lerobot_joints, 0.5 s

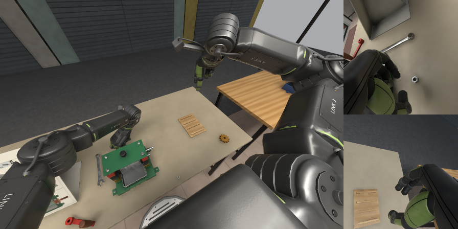R joints 117 71 -89 126 -106 103 -97, 414 -335 1156, 1 1 -100, 82 -57 1, 38, tips 15 21 124, 23 74 125, 6 73 125, -10 40 66, -21 39 59. L joints 77 -4 -106 53 -102 106 -15, 495 54 840, 0 0 -100, 26 -97 0, 13, tips 17 -27 106, 17 -67 108, 7 -43 75, -10 -40 66, -22 -39 60. Torso joints 454. Base. Head -28 47. Camera 94 -40 1422, 60 -32 -73, -47 -88 0
{"right_j1.pos": 116.5, "right_j2.pos": 71.1, "right_j3.pos": -89.5, "right_j4.pos": 125.6, "right_j5.pos": -106.2, "right_j6.pos": 103.2, "right_j7.pos": -97.3, "right_grip.pos": 40, "right_thumb_x.pos": 15.3, "right_thumb_y.pos": 20.6, "right_thumb_z.pos": 124.4, "right_index_x.pos": 23.4, "right_index_y.pos": 73.8, "right_index_z.pos": 125.1, "right_middle_x.pos": 6.2, "right_middle_y.pos": 73.5, "right_middle_z.pos": 125.2, "right_ring_x.pos": -9.6, "right_ring_y.pos": 40.1, "right_ring_z.pos": 66.2, "right_little_x.pos": -21.0, "right_little_y.pos": 39.5, "right_little_z.pos": 59.3, "left_j1.pos": 77.0, "left_j2.pos": -4.0, "left_j3.pos": -105.9, "left_j4.pos": 53.0, "left_j5.pos": -101.7, "left_j6.pos": 105.8, "left_j7.pos": -15.4, "left_grip.pos": 14, "left_thumb_x.pos": 16.9, "left_thumb_y.pos": -26.9, "left_thumb_z.pos": 106.3, "left_index_x.pos": 17.4, "left_index_y.pos": -67.2, "left_index_z.pos": 107.6, "left_middle_x.pos": 6.5, "left_middle_y.pos": -43.3, "left_middle_z.pos": 74.6, "left_ring_x.pos": -9.6, "left_ring_y.pos": -39.7, "left_ring_z.pos": 66.2, "left_little_x.pos": -21.6, "left_little_y.pos": -38.7, "left_little_z.pos": 59.8, "t1.pos": 453.7, "forward.pos": 0.0, "left.pos": 0.0, "turn_left.pos": 0.0, "pan.pos": -28.0, "tilt.pos": 47.0}

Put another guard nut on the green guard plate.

{"right_j1.pos": 116.5, "right_j2.pos": 71.1, "right_j3.pos": -89.5, "right_j4.pos": 125.5, "right_j5.pos": -106.2, "right_j6.pos": 103.2, "right_j7.pos": -97.3, "right_grip.pos": 39, "right_thumb_x.pos": 15.1, "right_thumb_y.pos": 20.7, "right_thumb_z.pos": 124.4, "right_index_x.pos": 23.3, "right_index_y.pos": 73.7, "right_index_z.pos": 125.0, "right_middle_x.pos": 6.2, "right_middle_y.pos": 74.0, "right_middle_z.pos": 125.2, "right_ring_x.pos": -9.6, "right_ring_y.pos": 40.2, "right_ring_z.pos": 65.8, "right_little_x.pos": -20.8, "right_little_y.pos": 39.5, "right_little_z.pos": 59.4, "left_j1.pos": 73.1, "left_j2.pos": -4.8, "left_j3.pos": -102.9, "left_j4.pos": 45.9, "left_j5.pos": -105.5, "left_j6.pos": 105.0, "left_j7.pos": -16.8, "left_grip.pos": 14, "left_thumb_x.pos": 16.8, "left_thumb_y.pos": -26.8, "left_thumb_z.pos": 106.3, "left_index_x.pos": 18.1, "left_index_y.pos": -67.1, "left_index_z.pos": 107.8, "left_middle_x.pos": 6.5, "left_middle_y.pos": -43.4, "left_middle_z.pos": 74.1, "left_ring_x.pos": -9.7, "left_ring_y.pos": -39.8, "left_ring_z.pos": 66.3, "left_little_x.pos": -21.4, "left_little_y.pos": -38.6, "left_little_z.pos": 59.8, "t1.pos": 453.6, "forward.pos": 0.0, "left.pos": 0.1, "turn_left.pos": 0.0, "pan.pos": -28.0, "tilt.pos": 47.0}
